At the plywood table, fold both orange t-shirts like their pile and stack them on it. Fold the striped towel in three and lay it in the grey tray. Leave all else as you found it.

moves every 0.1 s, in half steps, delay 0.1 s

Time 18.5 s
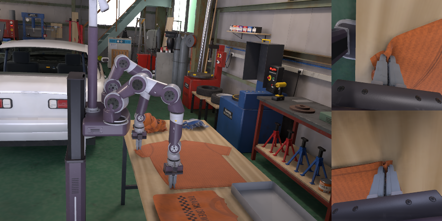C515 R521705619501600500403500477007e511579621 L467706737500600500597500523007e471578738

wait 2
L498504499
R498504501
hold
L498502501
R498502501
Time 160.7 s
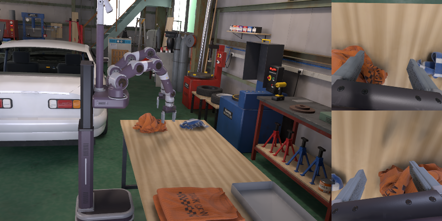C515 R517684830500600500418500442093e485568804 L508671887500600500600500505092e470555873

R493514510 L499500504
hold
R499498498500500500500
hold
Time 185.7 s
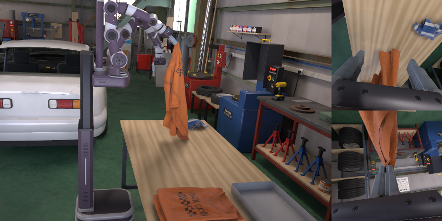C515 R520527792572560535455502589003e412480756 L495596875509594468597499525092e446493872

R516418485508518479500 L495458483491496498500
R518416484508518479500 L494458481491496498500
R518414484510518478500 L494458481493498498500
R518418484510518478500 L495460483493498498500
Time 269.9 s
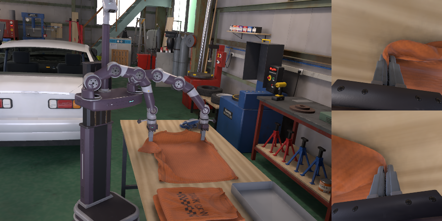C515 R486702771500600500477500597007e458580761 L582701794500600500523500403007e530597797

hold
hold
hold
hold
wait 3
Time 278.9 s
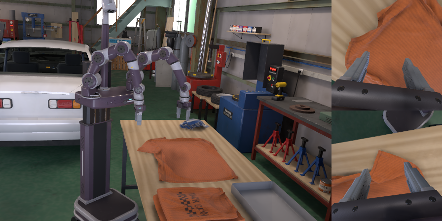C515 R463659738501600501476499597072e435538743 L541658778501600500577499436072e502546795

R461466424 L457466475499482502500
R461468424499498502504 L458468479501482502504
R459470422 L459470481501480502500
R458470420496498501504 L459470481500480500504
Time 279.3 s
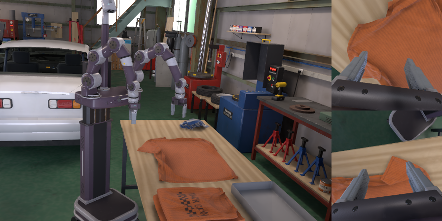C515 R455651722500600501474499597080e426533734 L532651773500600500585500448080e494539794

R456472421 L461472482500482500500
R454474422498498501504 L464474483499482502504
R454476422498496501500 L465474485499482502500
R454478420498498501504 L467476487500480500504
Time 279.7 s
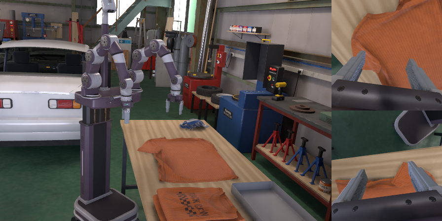C515 R446646705501600501473499596088e417529727 L524646769500600500592500461088e488534793

R451480418499498502500 L469480488500480500500
R452482420 L472482491501482502500
R460486434498498501500 L477486494501486502500
R472490452 L484490496498490501500
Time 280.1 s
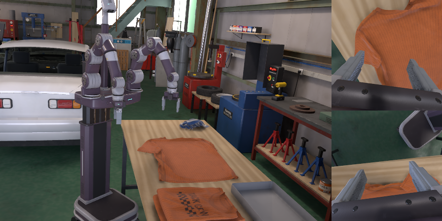C515 R436642688501600501471499596092e410528720 L518641767500600501597500474092e482531794

R484494473 L492494500
L497498503500498500500
hold
hold
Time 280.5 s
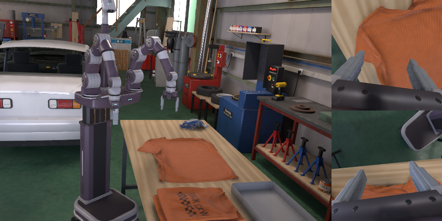C515 R433641684501600501471499596092e408528718 L516641766500600500598500478092e480530794

hold
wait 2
R501500504 L501500502
hold
hold
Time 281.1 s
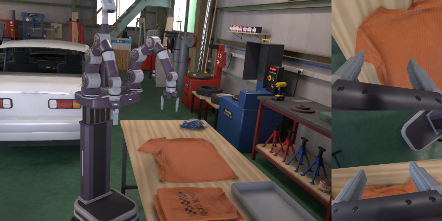C515 R433641684500600500471500596092e408528718 L516641766500600500598500478092e480530794

R498498501
hold
B500498502
B502493509
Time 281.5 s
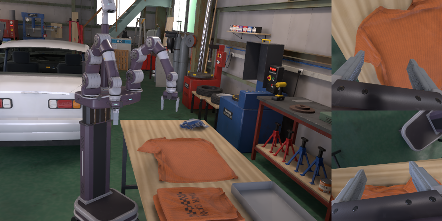C515 R433641684500600500471500596092e408528718 L517641766500600500598500478092e481530794

B504485518
B506476528
R494500495500500500500 B508468537
B511461545
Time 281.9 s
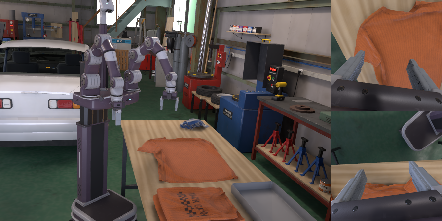C515 R437641679500600500464500593092e409528712 L515641767500600500599500484092e477530792

R497500497 B513454552
B515449559
B517445565
B518441571
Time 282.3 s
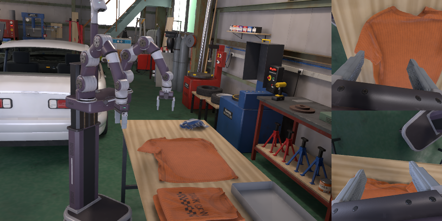C515 R446641666500600500449500586092e413528696 L508641766500600500600500501092e468530785

B519437574
B520434577
B521434579
B521434579
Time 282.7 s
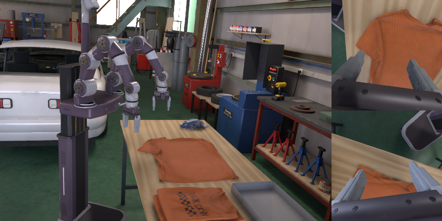C515 R463641652500600500431500572092e424528673 L500641763500600500597500524092e457530773

B521434578
B520436576
B519439572
B517443567
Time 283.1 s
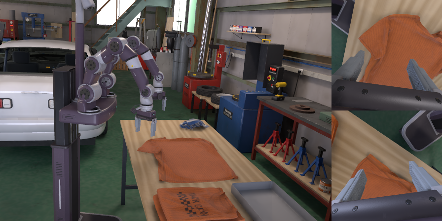C515 R484641641500600500416500554092e440528653 L494641758500600500589500546092e449530758

B515447563
B514453556
B512458549
B510465541
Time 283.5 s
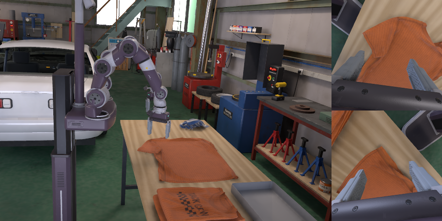C515 R501641636500600500407500538092e457528640 L489641753500600500579500562092e445530744

B507472532
B505481523
B503489514
hold
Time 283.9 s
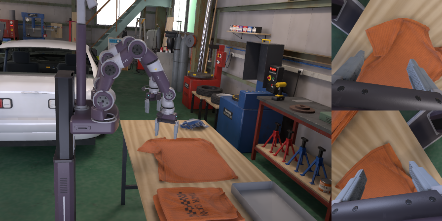C515 R509641635500600500404500529092e466528634 L488641751500600501573500568092e444530737

hold
hold
hold
hold
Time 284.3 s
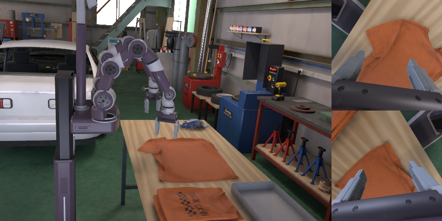C515 R509641636500600500404500529092e467528634 L487641752500600500573500569092e444530736

R498516499500496500497 L485514485500504500497
R495532504499492498500 L471532473502508499492
R493548506499488498492 L460548464501510498492
R493558506499486498500 L455558459501512498492
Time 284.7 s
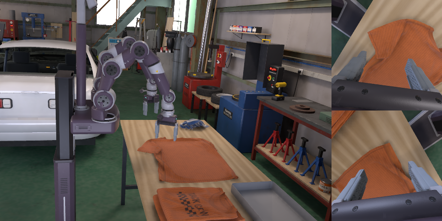C515 R509646637500600500403500525080e469530634 L484646747500600501575499566080e444531736

R495564506501484496492 L455564461501512498492
R495568504501484496500 L460566464501514498492
R495568504499484496492 L466568468499514498492
R495568504499484496500 L469570473499512498492
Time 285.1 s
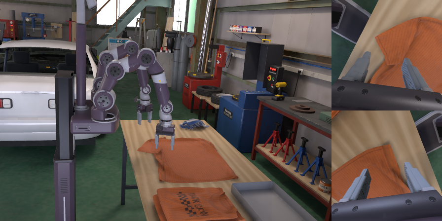C515 R508659638502600500401502515072e478538635 L475659740502600502581497559068e449536733

R495570504499484496492 L477570479501512498492
R495572504499484498500 L483572484501514498492
R496574501499488498492 L489572491501512498492
R498574501501492496500 L493574496502508499494
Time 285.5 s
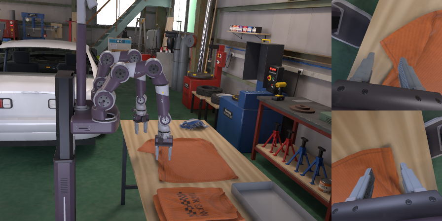C515 R508677638503600500400503501048e487550637 L470677735503600502587496550048e454549731

R498576501501494498495 L495576497
R500576500 L498576501
R499564498 L501564502499500498500
R498544499 L498544501
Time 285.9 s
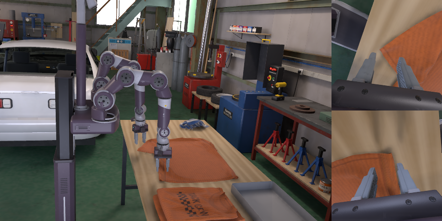C515 R508694638504600500400504497043e495566637 L470694734503600502588496547046e454566731

R498520501 L498520501
Re469512501
R498498499 L498498501
Re475506499
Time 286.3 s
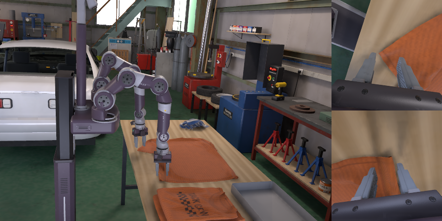C515 R508699638504600501400504497043e495572637 L470698734504600502588496547046e454572731

Re477504500
Re482504501
hold
hold
R498510499 L496510499
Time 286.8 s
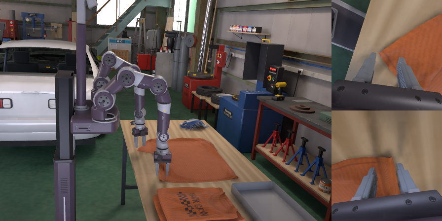C515 R508699638504600500400504498043e494572637 L470699734504600502588496547046e454572731

R496522499 L496522499
R496526501 L498526501
R498522501 L496524501
R498512499 L498514501
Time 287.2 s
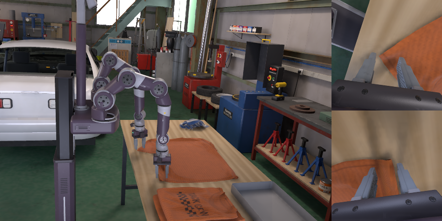C515 R507703638504600501400504498043e495576637 L469703734504600502588496547046e454576731

hold
L498498501
hold
hold
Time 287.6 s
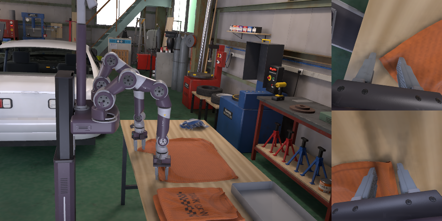C515 R507705638504600501400504498043e496578637 L469705735504600502588496547046e453578731

hold
R501498502
L500500500
hold
hold
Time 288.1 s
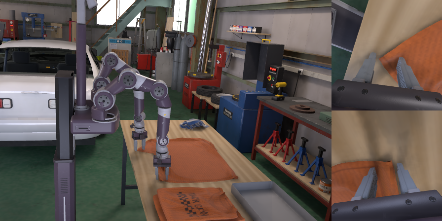C515 R508704638504600501400504498043e496578637 L469705735504600502588496547046e453579731

L498498501
hold
R498500501
R498502501 L498502501
R500502500
R500502500 L498502501
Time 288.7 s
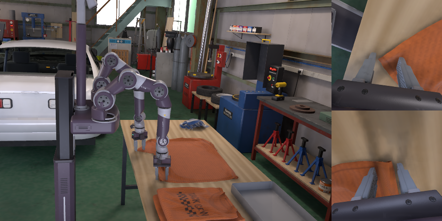C515 R508705638504600501400504498043e496578637 L469705735504600502588496547046e453579731

R498502501 L498504501
R498504501 L498504501
R498504501 L500502500
R498504499 L499504498
